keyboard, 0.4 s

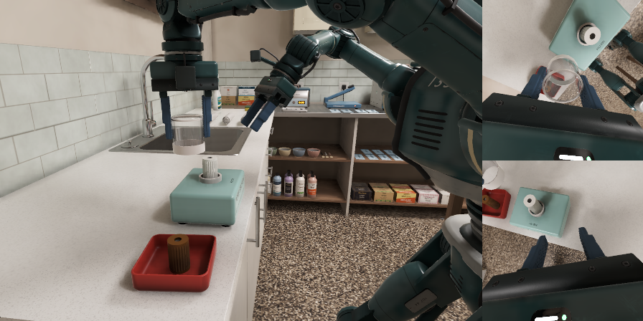R 23 127 732, -58 79 -19, -32 0 95, 56. L -98 109 552, 0 100 0, 98 0 21, 57. Camera 302, 0 29 96, 100 1 0

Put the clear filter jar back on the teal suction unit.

R> d25 r2 w27 L> d26 f13 w64 q6 x10
